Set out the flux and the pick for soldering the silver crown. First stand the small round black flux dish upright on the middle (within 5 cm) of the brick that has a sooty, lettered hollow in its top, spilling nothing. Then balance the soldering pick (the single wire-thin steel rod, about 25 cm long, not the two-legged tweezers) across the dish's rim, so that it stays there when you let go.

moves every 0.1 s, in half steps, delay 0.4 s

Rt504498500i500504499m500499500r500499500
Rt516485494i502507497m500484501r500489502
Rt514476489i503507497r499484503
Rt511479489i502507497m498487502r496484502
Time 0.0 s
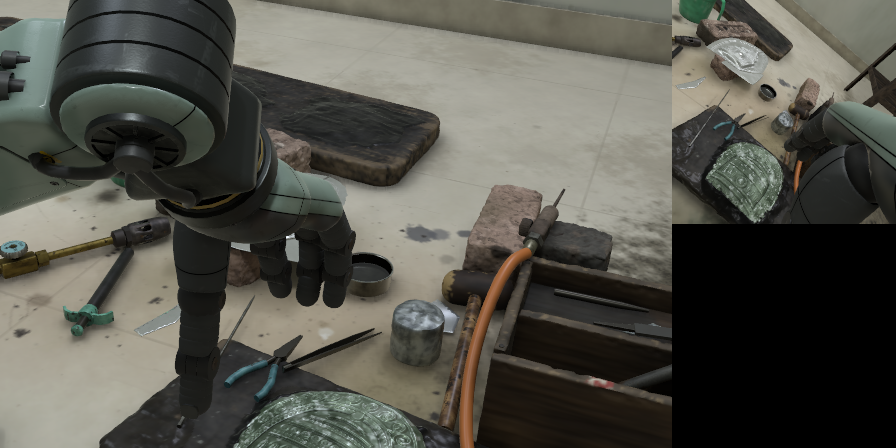C529 R489588367500600500538500592115t519487648i527625649m505626650r484626645e408562365

Rt512488492m499484499r496484501
Rt514496495i501507497m500484498r498484500
Rt514499497i501507497m502484498r500484499
Rt514500497i501507497m502485497r501484498
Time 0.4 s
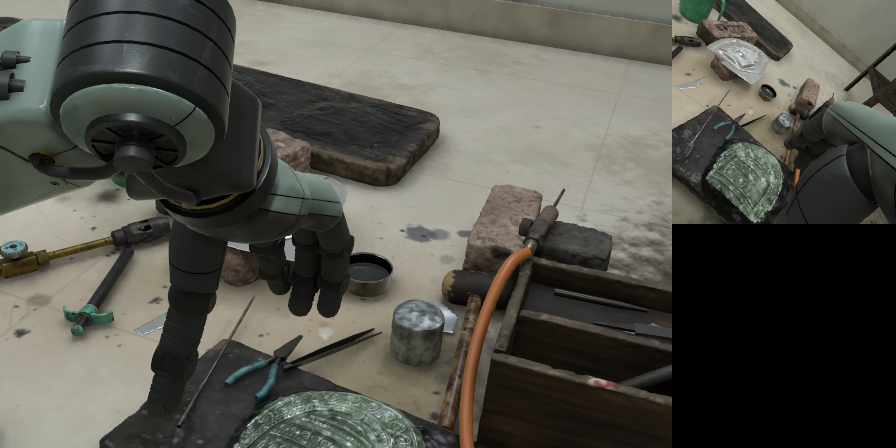C529 R489588367500600500538500592115t534469640i529628648m505611651r483613648e408562366

Rt512500497i500507497m501485496r502485497
Rt513500496i500506497m500486495r502485496
Rt514500495i500506496m500486494r502486496
Rt513501495i501506496m500487493r502486495
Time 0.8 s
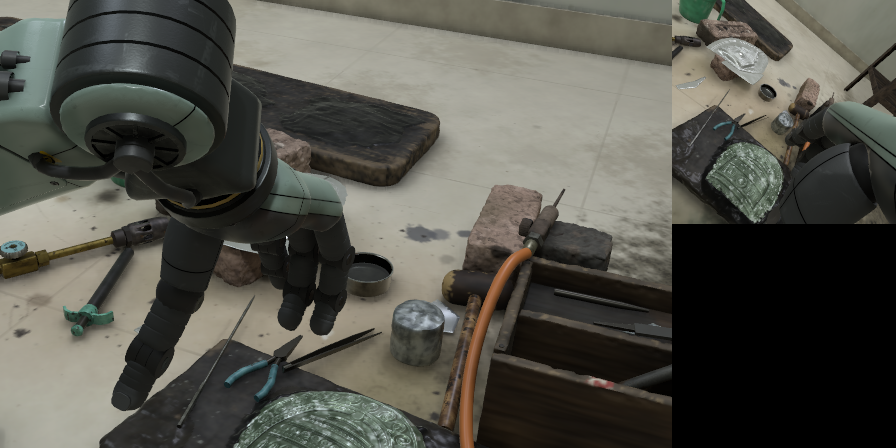C529 R489588367500600500538500592115t551462633i530633646m505591649r480592648e408562366

Rt514501494i501506496m501487493r502486494
Rt513501494m501488492r502487493
R500504500t511501495m500488492r502487493
R500516500t513502492i500506496m500489491r502488492e500516500
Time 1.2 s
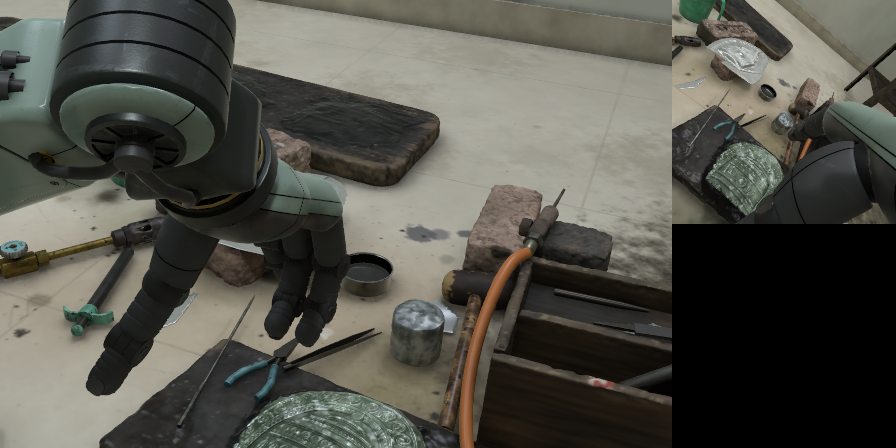C529 R489588367500600500538500592115t569462628i530639643m506572642r483572643e408562366

R500526500t514501490i500506496m500490490r501489491e500528500
R500522500i500506496m501491490r501489491e501526499
Rt508501494i501506496m500491489r500490490
Rt508502494i501506496m500492489r502491490
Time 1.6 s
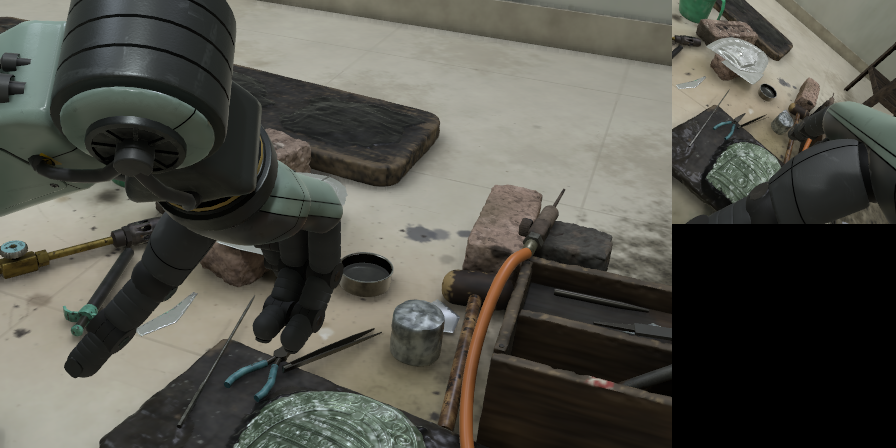C529 R489588367500600500538500592113t586467622i531641642m506556632r486554634e408562366

Rt508502494i501506496m500493489r502491489
Rt508502494i500506496m500494489r502492489
Rt508502494i500506496m500494489r501493489
R500502506t509503491i500506496m500496490r501495490
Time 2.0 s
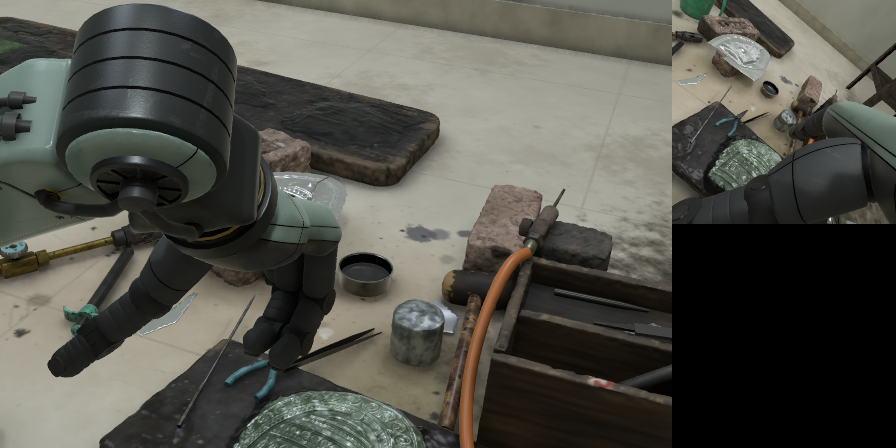C529 R489592367500600500538500592107t600467611i531643641m507543618r487540621e409567365

R500508521499502501500t508501490i501506496m500499492r500497492
R502516544496506501500i501506496m500501495r500499494
R504524570496510501500i501506496m500501495r500500495
R504532591494514503500i500506496m500502496r500501496
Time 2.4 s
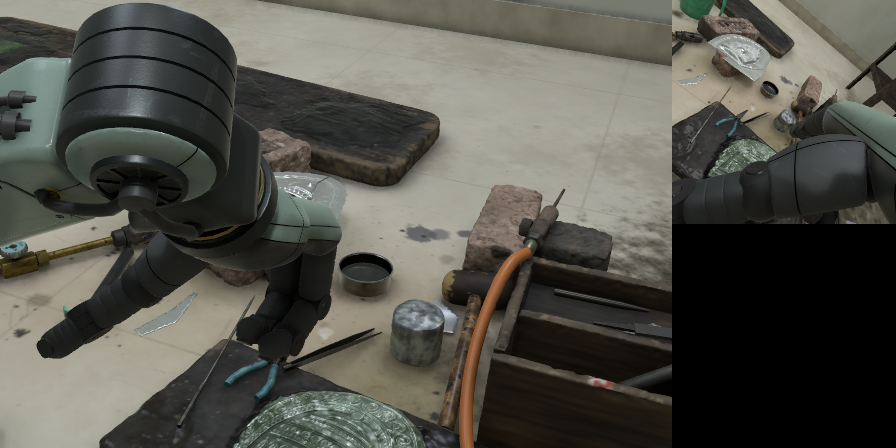C529 R489592367500600500538500592097t611474605i531645640m507535603r489530606e409567365

R505534601493516504500i500506496m500502496r500501496
R505536604493518504500i500506496m500502496r500501496
R505536604491520502500i501506495m500502495r500501496
R505536604490520504500i501505495m500502496r500502496
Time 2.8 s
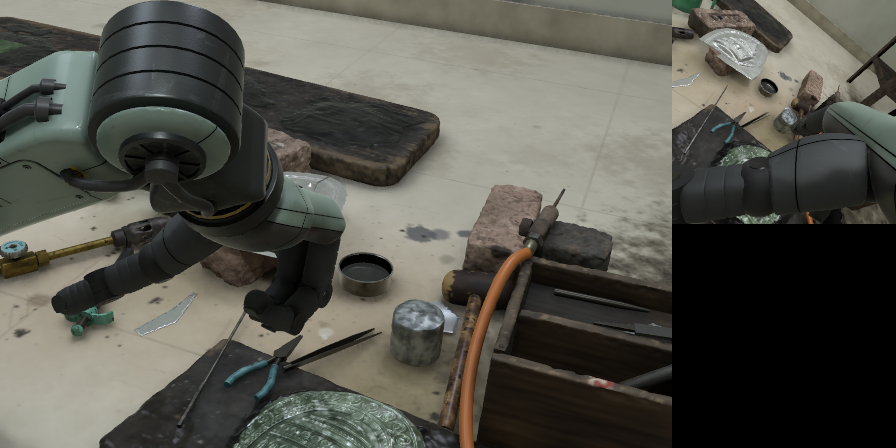C529 R490596378498600497544503590100t618473596i532649637m507535595r489528598e406569370

R505536604491522505500i501506495m500502496r500502496
R507536605493522507500m500503496r500502496
R508536604493522507500r499502496
R508536604493522507500m500503497r499502496
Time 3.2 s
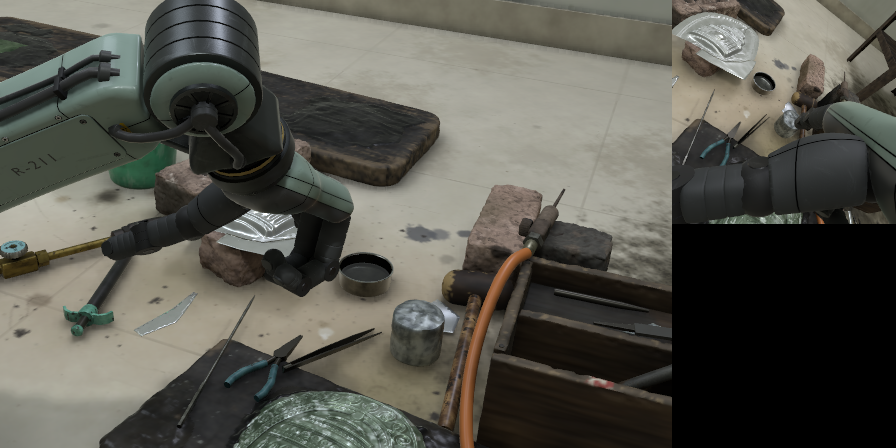C529 R491605401493599490556512582105t618473596i532657631m507538589r489530592e401571381

R507538602494520505500i500501499m500503497r500502496
R507540602494518505500m500503497r500502496
R505544601494518505500m500503497r500502496
R505546598496516504500m500503497r500502496
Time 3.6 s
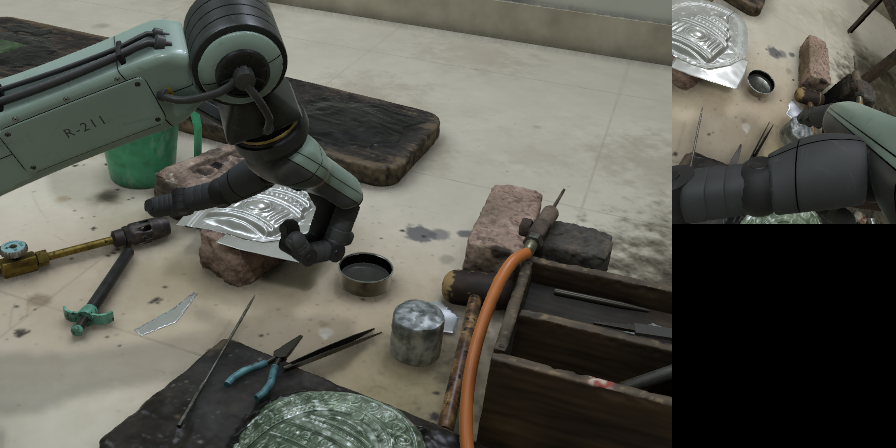C529 R493613424485598485568521570110t618473596i533662627m507541584r488532586e402571390

R506552592497514503500m500503497r500503497
R508554582500510503500i500502498r499503497
R506550560r499503497
R503540536501502499500r499503497
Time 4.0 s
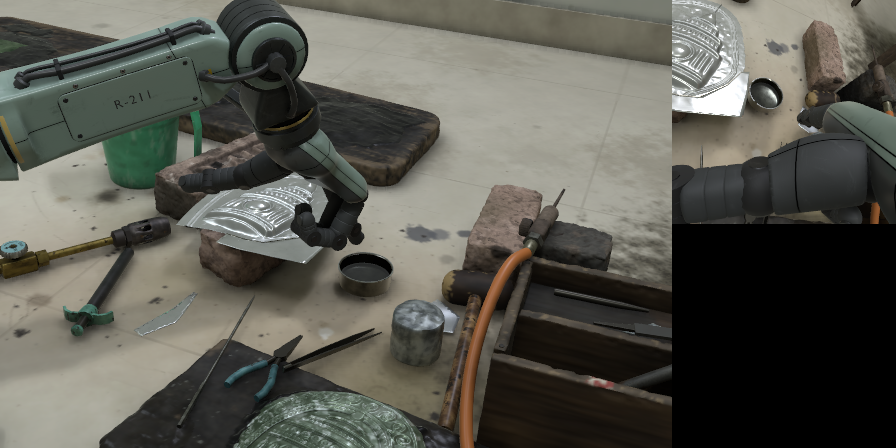C529 R494622446477596482576529558112t618473596i533662627m507546580r488535581e407567400

R499522517r500503497
Rr500503497
Rr500503497
Rr499503497
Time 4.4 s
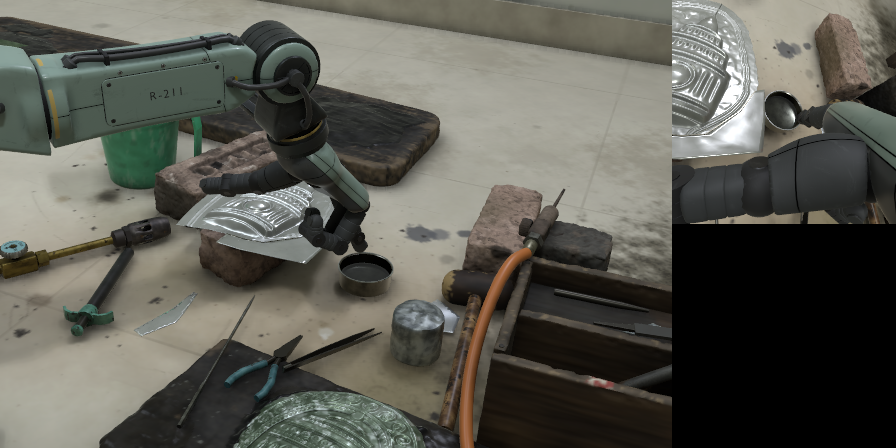C529 R495633462473595482578532553113t618473596i533662627m507548577r487539577e414562410

R501504501
R504514504501500499500
R505522509
R504528510
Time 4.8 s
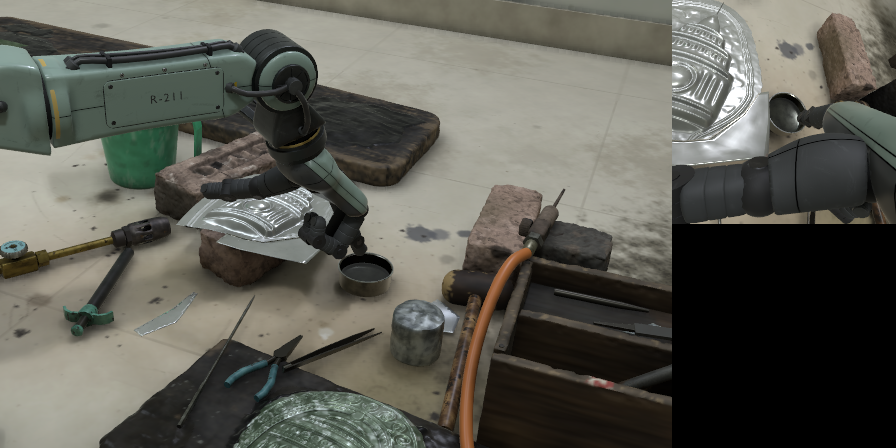C529 R495635463474595482579531553113t618473596i533662627m507548577r487543573e414561411

R504530510
R502530509
R500528503
R496520490
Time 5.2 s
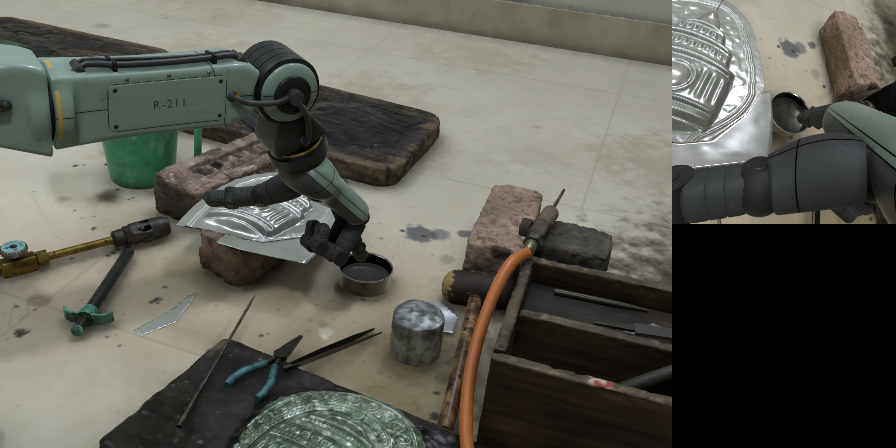C529 R495639464474595483579531553113t618473596i533662627m507548577r486545571e415560412

R492510480
R491504473
R489502470i500503497
R489500470i500505495
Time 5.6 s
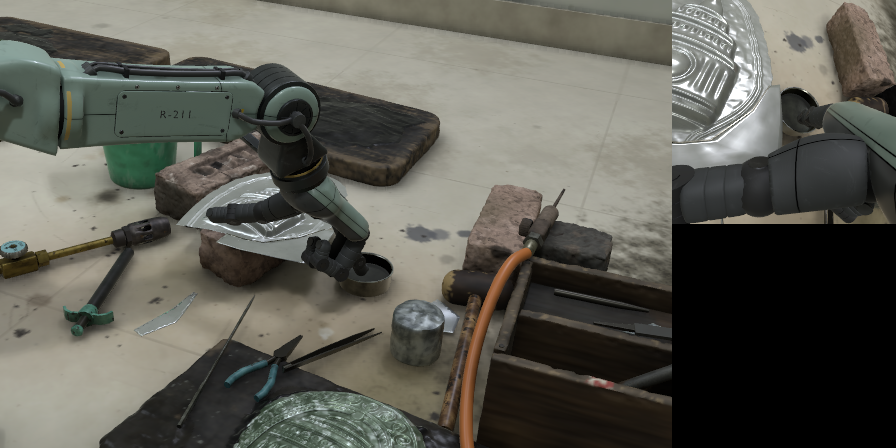C529 R496645465474595483579531553113t618473596i533662627m507548577r486545571e418558414

R489500470
R489500470i500500499
R490502471i500497502
R493502477i500499501
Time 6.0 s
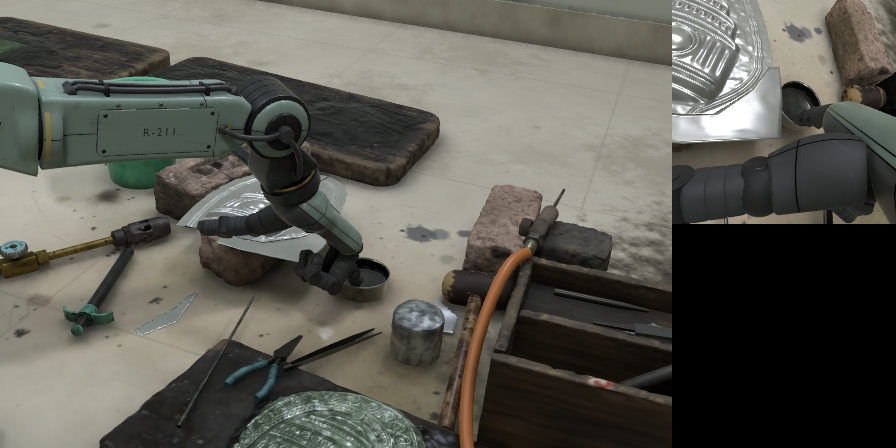C529 R493646459475595483579530554114t618473596i533663626m507548577r486545571e414562410

R494500484i500505495
R495500488i500505495
R496496493i500501499
R500480497
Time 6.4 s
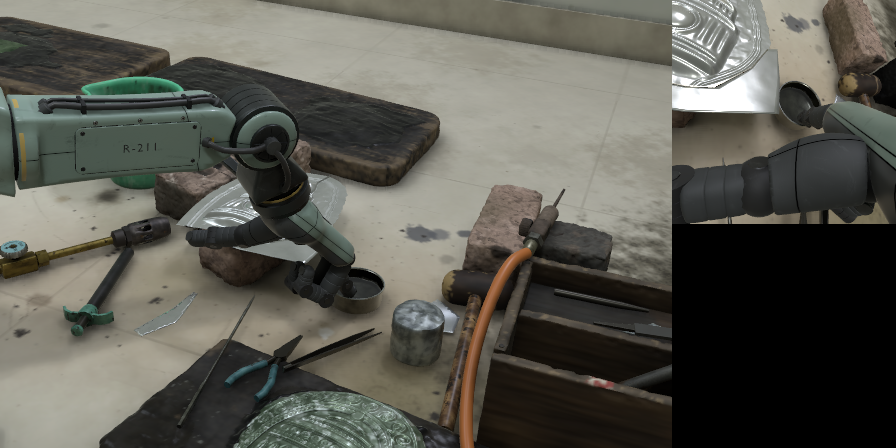C529 R491646453475595483579530554113t618473596i532662627m507548577r486545571e409565405

R504466504
R512460510i500499500
R522462518501500499500
R540474529507502493500i500501499
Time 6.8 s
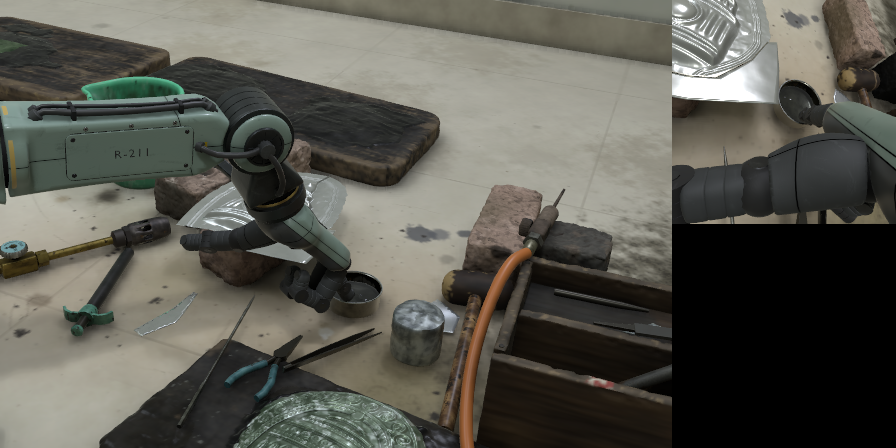C529 R490644451475595483579530554114t618473596i532664625m507548577r486545571e407567404

R551492535516504488500i501504496
R554500535523504484500i501504496
R551502532526506481500i500502498
R551502532525506480500
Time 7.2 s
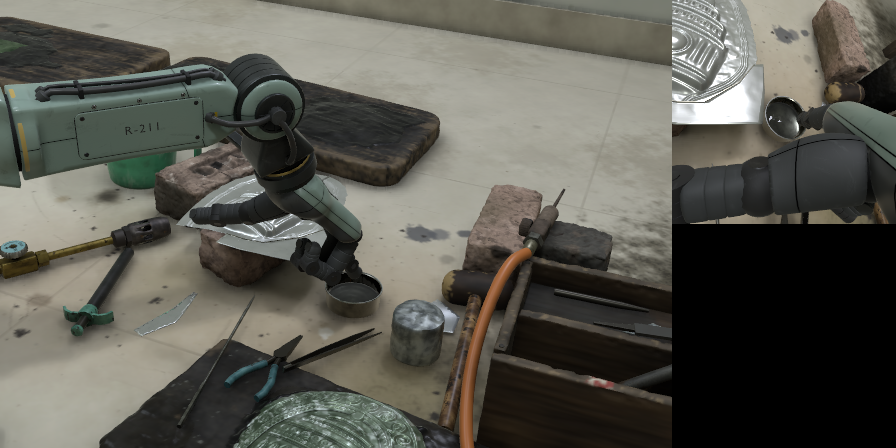C529 R495637455477596486580527554112t618473596i532661628m507548577r486545571e410565405

R550504531525504480500
R544506527521504484500
R533504521515504489500
R518502511507502493500
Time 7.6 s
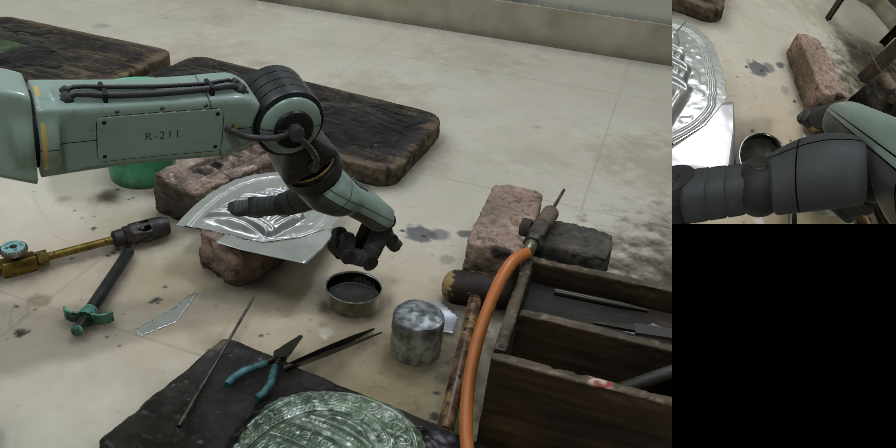C529 R506637462487599502584510554113t618473596i532662627m507548577r486545571e414563406

R506500503
hold
hold
Rt483500520i497473517m500501526r500498524
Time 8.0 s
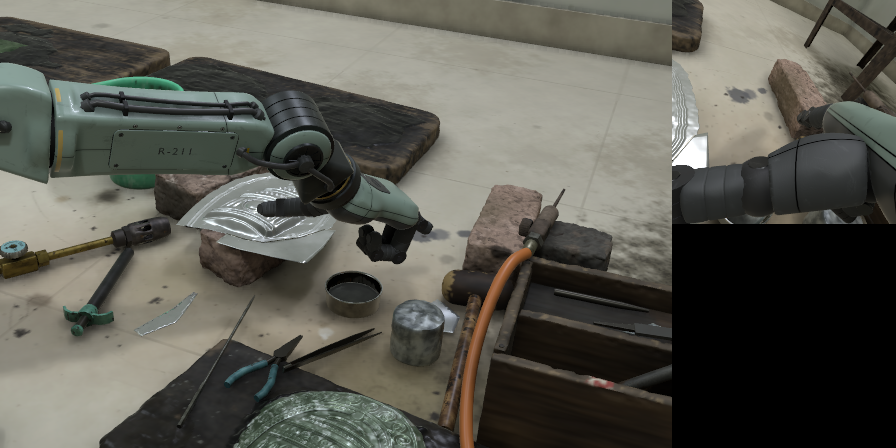C529 R515638468497599514585495552113t618473596i532662627m507548577r486545571e418560407

Rt446506543i495468520m499541567r498529565
Rt408514546i496475514m498568566r497580568
Rt426512527i498489505m499564537r498580541
Rt461509508
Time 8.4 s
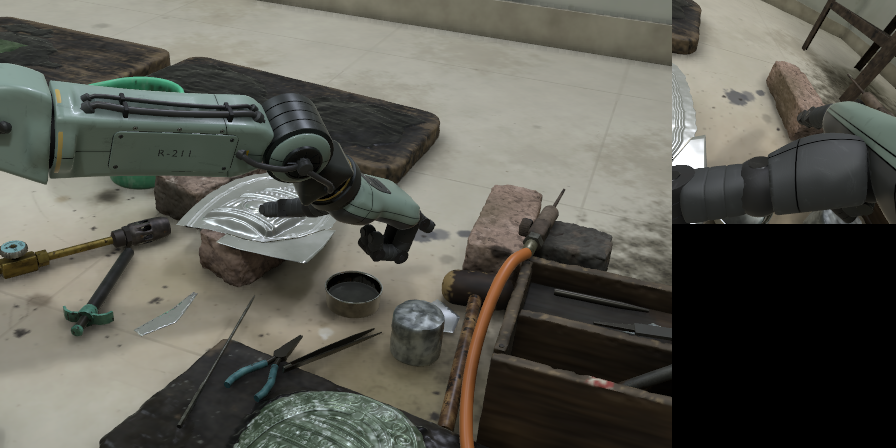C529 R515638469498599515585494552112t617473597i532660628m507548578r486544572e418560407

Rt488503501m500518500r500515498
hold
Rr500502500
hold
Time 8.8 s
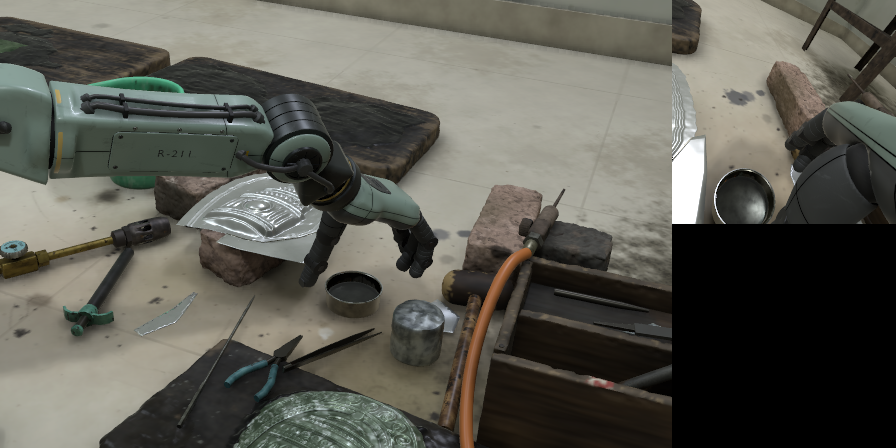C529 R515638469498599515585494552114t526486647i527626649m505612650r484618646e418560407

hold
Rm500501500
hold
hold
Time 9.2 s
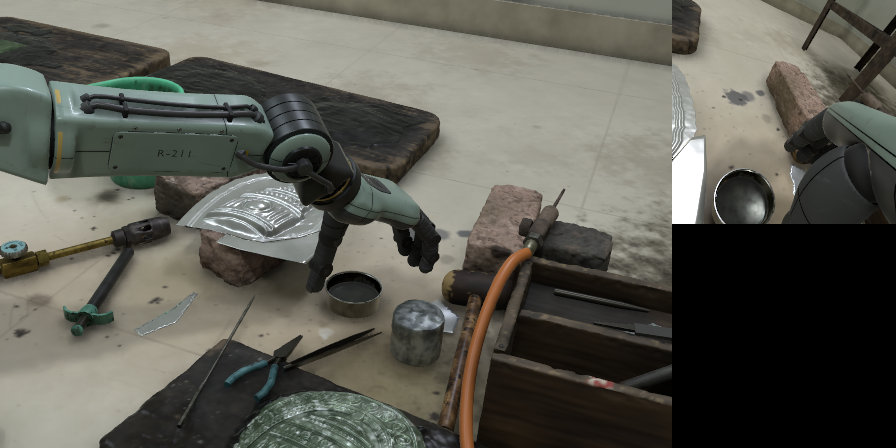C529 R515638469498599515585494552115t520487648i527625649m505625650r484626645e418560407

hold
hold
hold
hold
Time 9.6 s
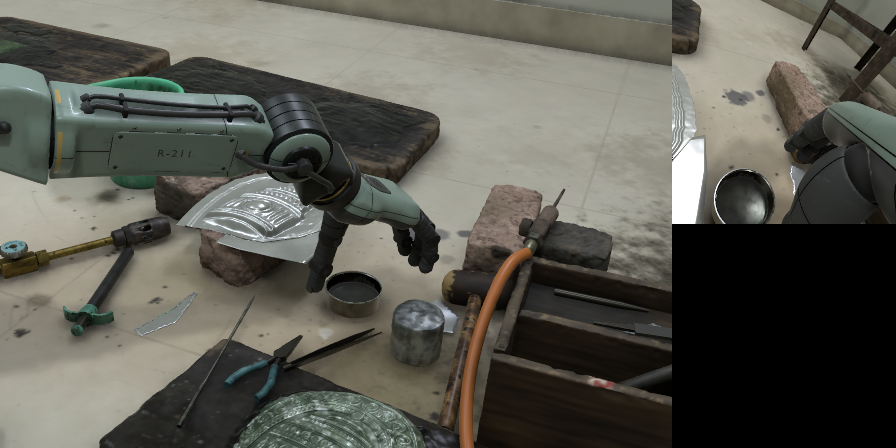C529 R515638469498599515585494552115t520487647i527625649m505626650r484626645e418560407

hold
hold
hold
hold
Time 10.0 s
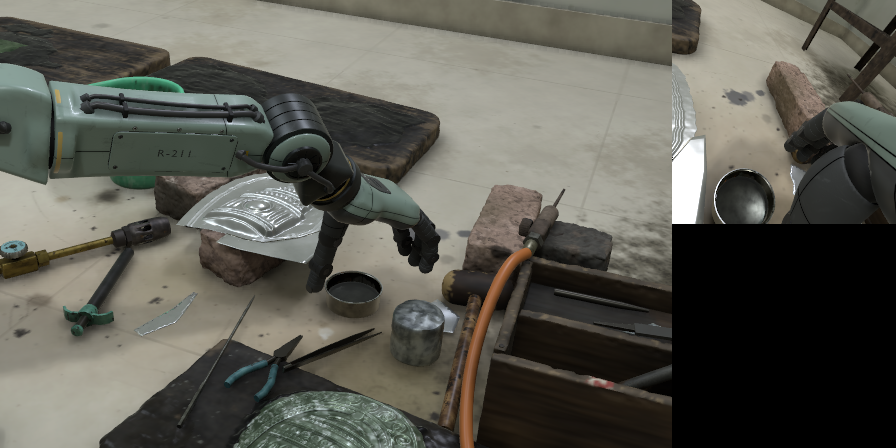C529 R515638469498599515585494552115t520487647i527625649m505626650r484626645e418560407

hold
hold
hold
hold
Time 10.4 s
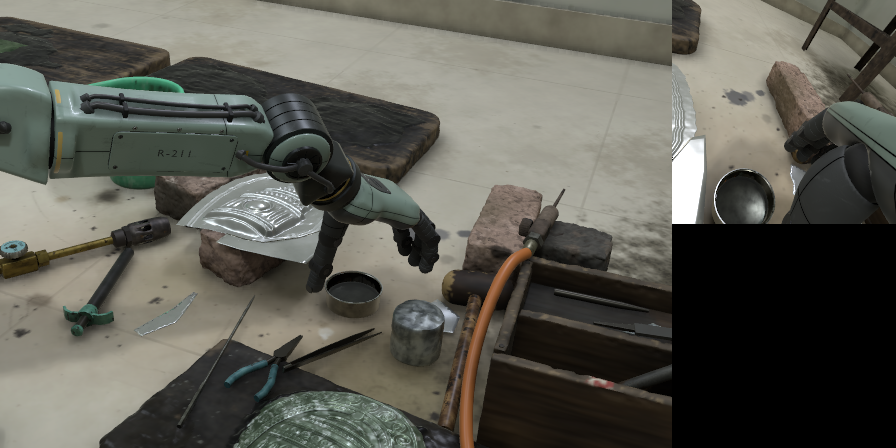C529 R515638469498599515585494552115t520487647i527625649m505626650r484626645e418560407

hold
hold
hold
hold
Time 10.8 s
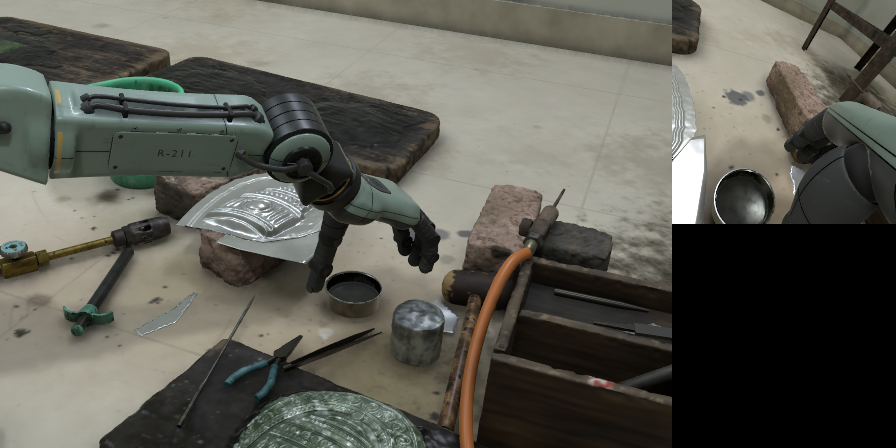C529 R515638469498599515585494552115t520487647i527625649m505626650r484626645e418560407

hold
hold
hold
hold
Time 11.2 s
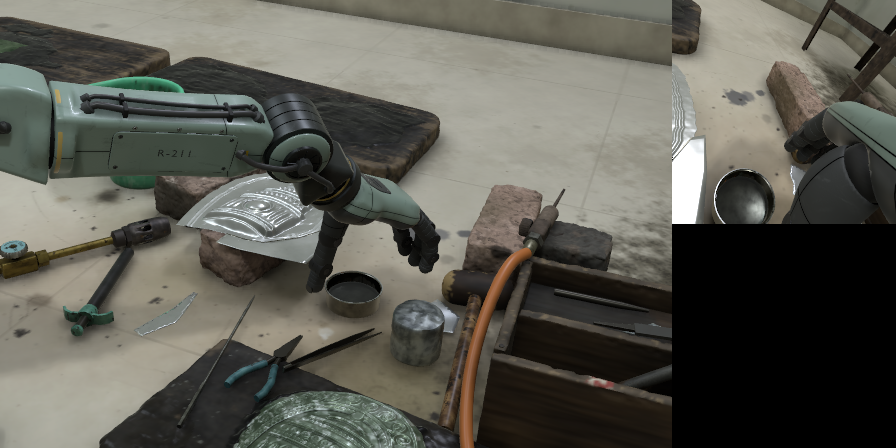C529 R515638469498599515585494552115t520487647i527625649m505626650r484626645e418560407

hold
hold
hold
hold
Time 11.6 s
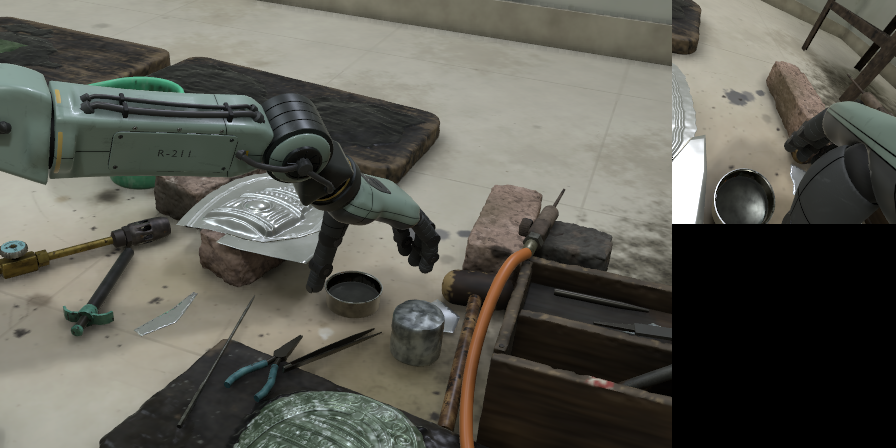C529 R515638469498599515585494552115t520487647i527625649m505626650r484626645e418560407

hold
hold
hold
hold
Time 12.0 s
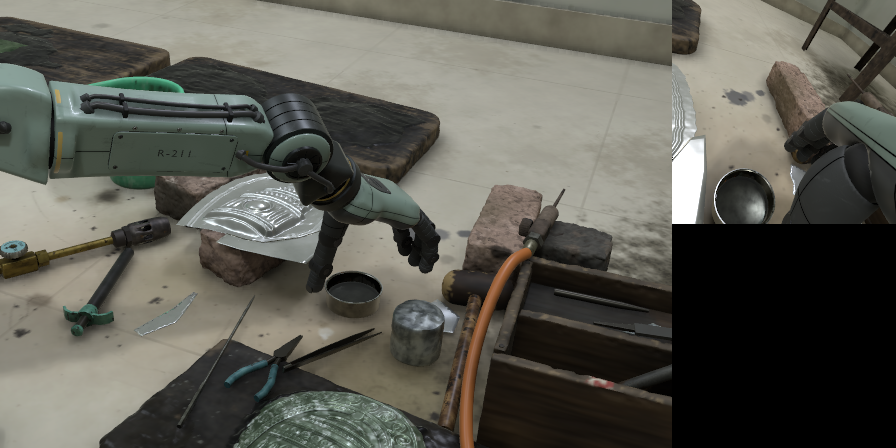C529 R515638469498599515585494552115t520487647i527625649m505626650r484626645e418560407

R498512510t500506501i500496501m500499500r500499500
R495526518t500509501i500492501m500495500r500495500
R490540525t500508501
R489548526500498500500t499506500i500495500m500496500r500495500
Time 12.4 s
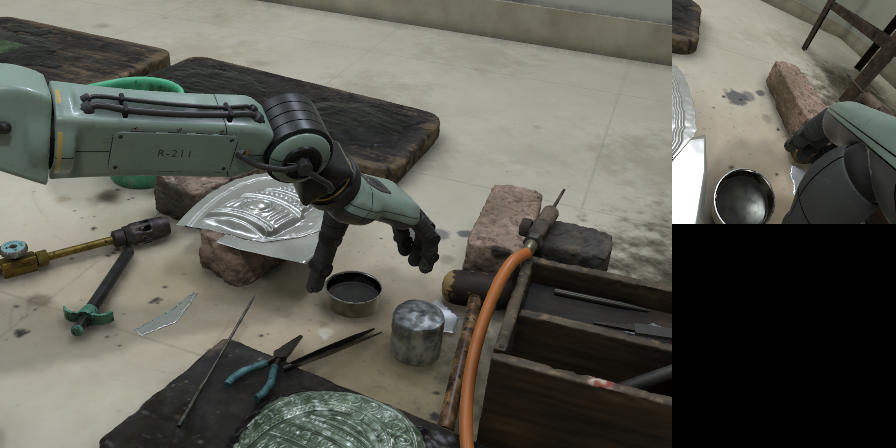C529 R515638469498599515585494552115t520487647i527625649m505626650r484626645e418560407

R489544524t499505500i500496500m500496500r500495500
R489534518t500504500i500496500m500496500r500495500
R494520511t500505500i500496500m500496500r500495500
Rt500505500i500496500m500495500r500495500
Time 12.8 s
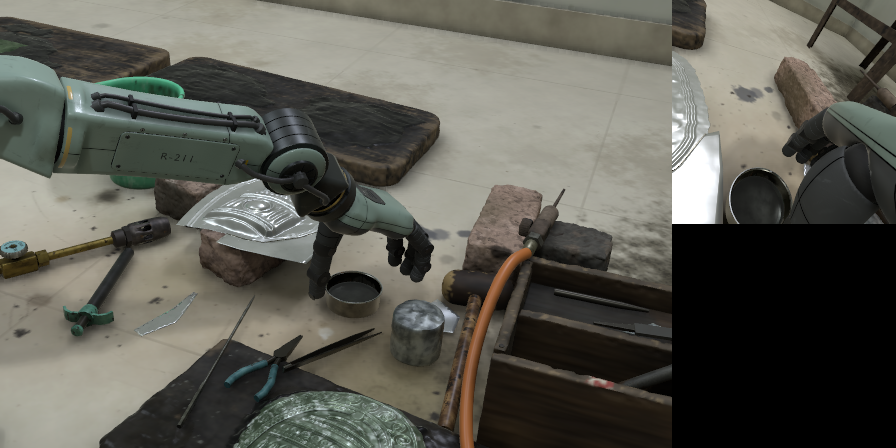C529 R514645473497599515585494552104t520496649i527617650m505621650r484622645e420557410

Rt500505500i500496500m500495500r500495500
Rt500505500i500496500m500495500r500495500
Rt500504500i500496500m500495500r500495500
Rt500504500i500496500m500495500r500495500
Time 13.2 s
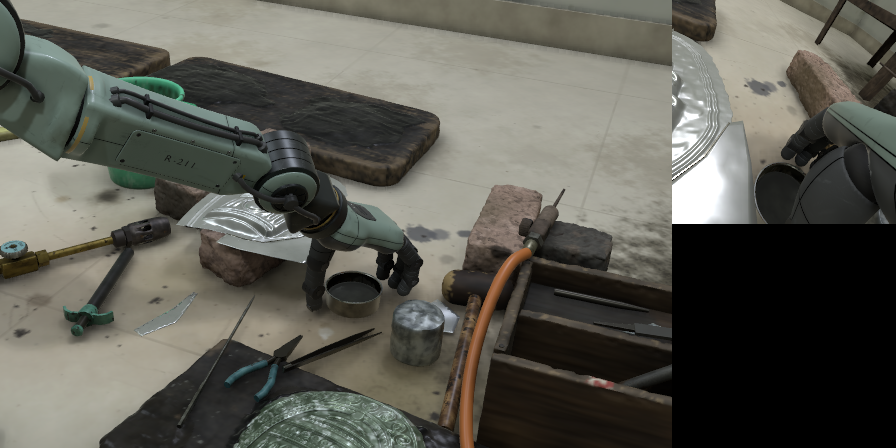C529 R512651476497599515585494553093t520502649i527611650m505616650r484615645e426552415

Rt500504500i500496500m500495500r500495500
Rt500504500i500496500m500495500r500495500
Rt500504500i500496500m500495500r500495500
Rt500504500i500495500m500495500r500495500
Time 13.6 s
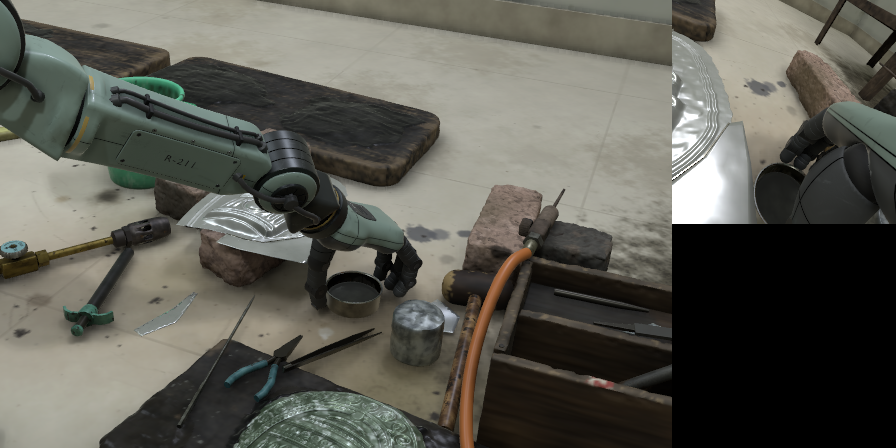C529 R512651476497599515585494553081t520508649i527606650m506610650r484608645e426551415

Rt500504500i500495500m500495500r500495500
Rt500499500i500495500m500495500r500495500
Rt500501500i501500500m499500500r500496500
Rt500507500i500498500m500500499
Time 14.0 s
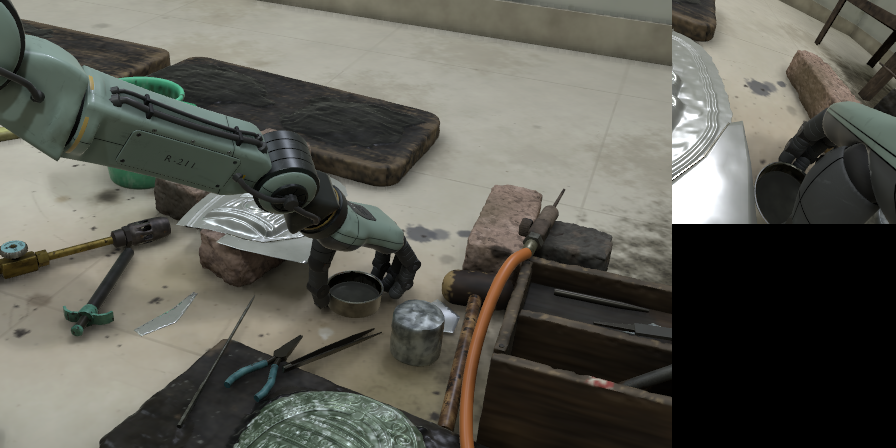C529 R512651476497599515585494553069t520513649i527600650m506602650r484601645e426552415

Rt501514499i500496499m500499499
Rt501515499i500493500m500496500
Rt501513499m500495500
Rt501513499i500490500m500493500r500498500
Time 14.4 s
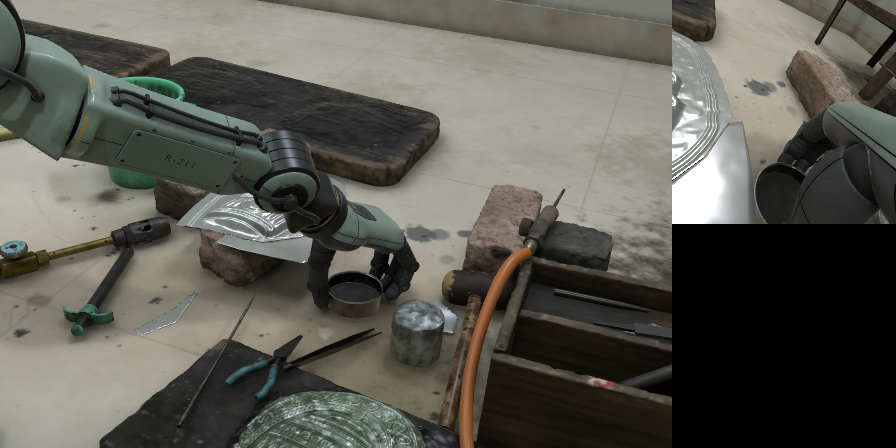C529 R512651476497599515585494553068t519513649i527599650m505601650r484596645e426551415

Rm500493499
hold
hold
hold
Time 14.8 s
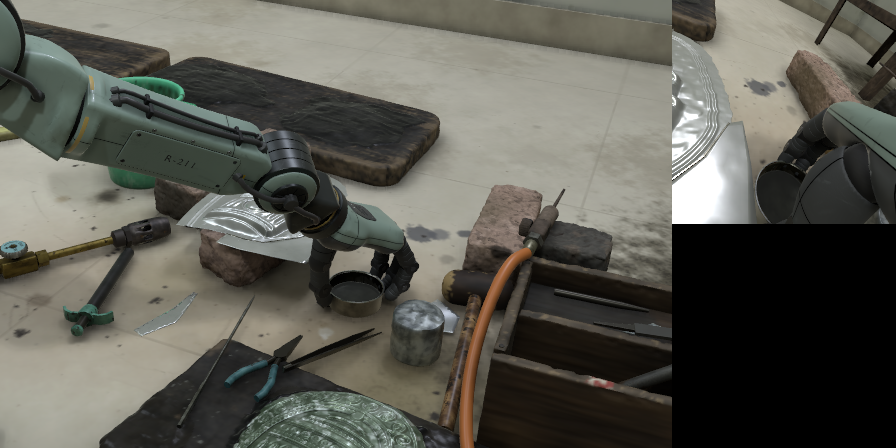C529 R512651476497599515585494553065t520515649i527599650m505601650r484595645e426551415

R500498500
R500490500
R500476500
R501460499
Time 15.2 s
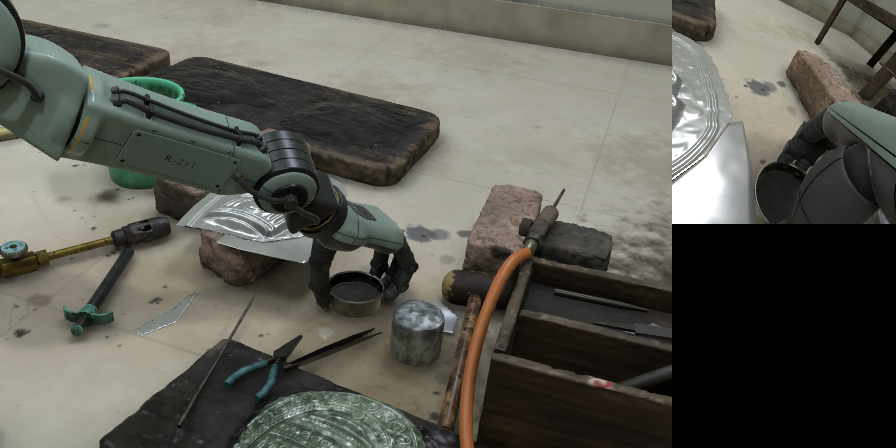C529 R512651476497599515585494553065t520515649i527598650m505600650r484594645e426551415

R500448500
R497436503
R492424510
R486424521
